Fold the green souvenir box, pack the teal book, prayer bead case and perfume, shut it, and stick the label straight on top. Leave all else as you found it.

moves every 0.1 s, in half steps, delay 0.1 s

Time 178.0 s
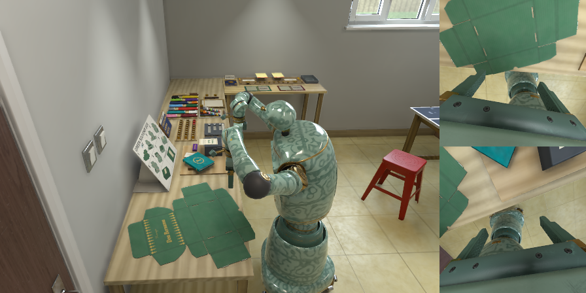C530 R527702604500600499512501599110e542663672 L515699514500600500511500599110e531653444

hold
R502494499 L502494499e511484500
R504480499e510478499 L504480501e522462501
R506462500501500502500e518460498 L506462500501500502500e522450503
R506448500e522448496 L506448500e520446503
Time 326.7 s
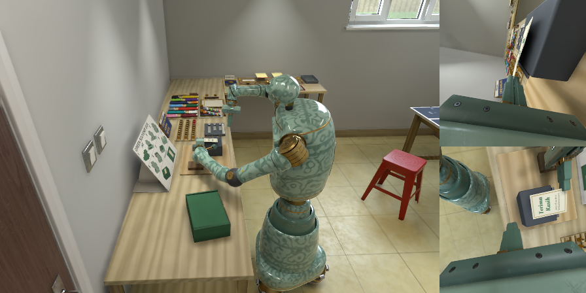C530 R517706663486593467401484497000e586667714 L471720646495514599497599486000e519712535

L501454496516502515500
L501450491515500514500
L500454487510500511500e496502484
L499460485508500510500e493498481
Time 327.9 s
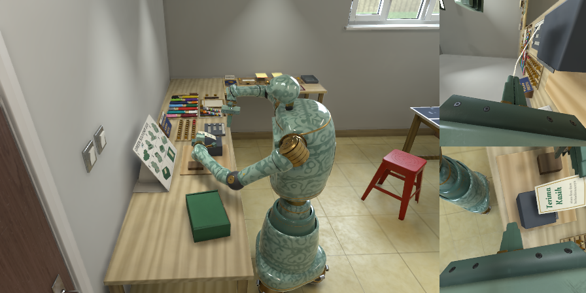C530 R516706662487593466401484496000e585667713 L470707641495500600483598499000e520713530

B499542556
B499548564
B499551566
B499549564
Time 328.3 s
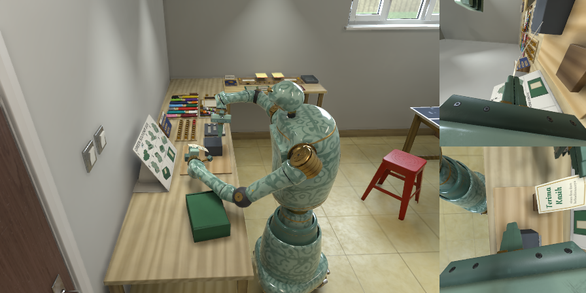C530 R500706624493593465404485479000e563667691 L459707596477500597483599496000e526713501

B499543556
B499533544
B500520527
hold
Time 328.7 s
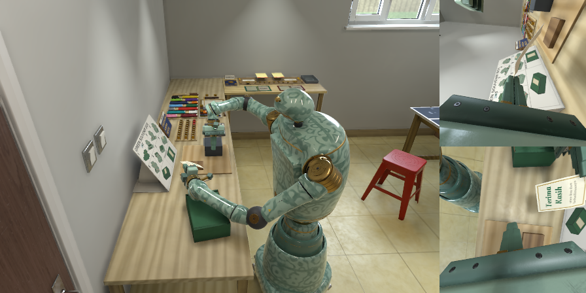C530 R492706590498593465408485464000e542667663 L456706555463500593484599494000e538713470

hold
hold
hold
hold
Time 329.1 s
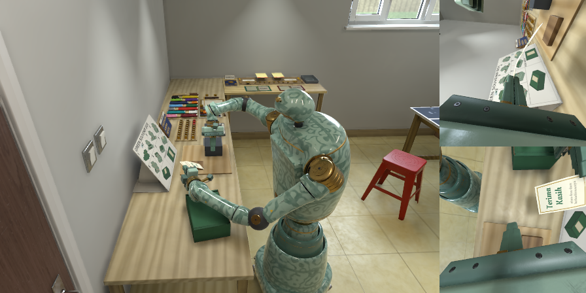C530 R492706589498593464408484464000e540667660 L456707555462500593484599493000e539713467

hold
hold
R500500489501508497530 L505498485
R499500475502518495500 L511496464
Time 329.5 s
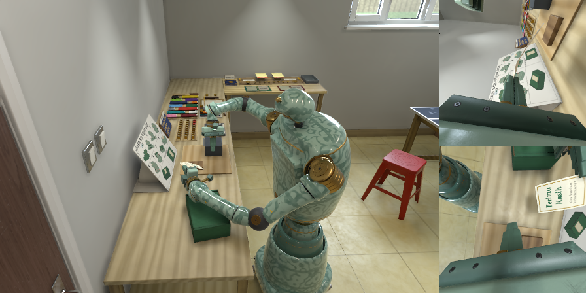C530 R492706589498593464408485464000e540667660 L456706554462500593484599493000e539713467

R499502462503528490500 L516496445
R499504456502534489500 L519494436
R498504452504536488500 L522494431
R500504451504536488500 L522494431e523504439
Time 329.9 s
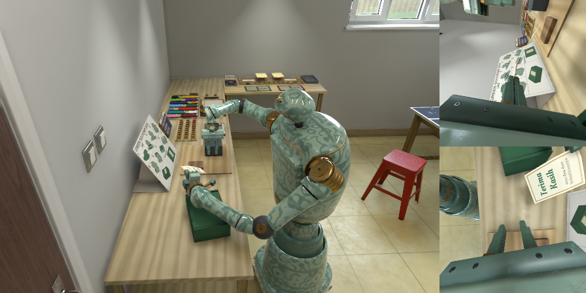C530 R491707581498594466401492485030e534669657 L459706543462500592484599493000e543715458

R500504451504538488500 L521494429501502502500
R500504451502538489500 L522494431499504504500
R498504452502538489500 L522496431499506504500e528512466
R498504452503538486500 L522496431499508504500e527512473
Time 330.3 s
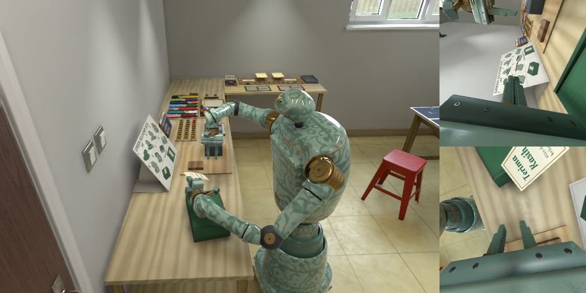C530 R491708570498595469401501512030e525670650 L464705528463500593482598493000e548717446

R498504452504538488500 L522500431498508505500e527514480
R498506452504536488500 L520500431498508505500e526512482
R496508453502536489500 L522502431499508504500e525512487
R492508454502538489500 L522502431500508506500e523514492
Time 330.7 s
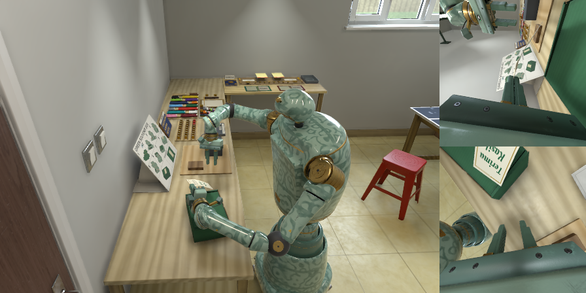C530 R490709560499596472408510538030e517669642 L469705513468500595479597493000e554719440

R492508454502538489500 L522502431498508507500e520512491
R490510455502538489500 L522502431498508505500e516508490
R488512455502538489500 L522502431499508504500e514506493
R488514455504536488500 L521506435499508504500e511506500
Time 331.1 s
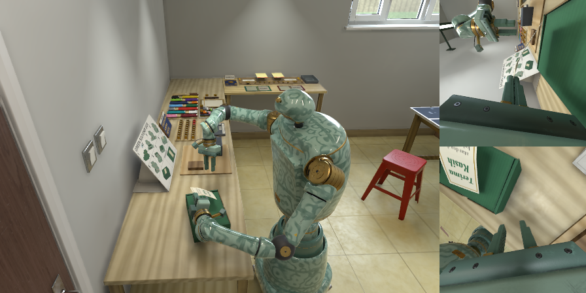C530 R488712550500596474424517563030e509669633 L473705498473500596474596493000e559722438

R486514456504536488500 L516522450499508504500e506510511
R484514457502538489500 L512538468499506504500e502512518
R485514459502538489500 L506540492e499514528
R485514459502536489500 L502532506e496514531
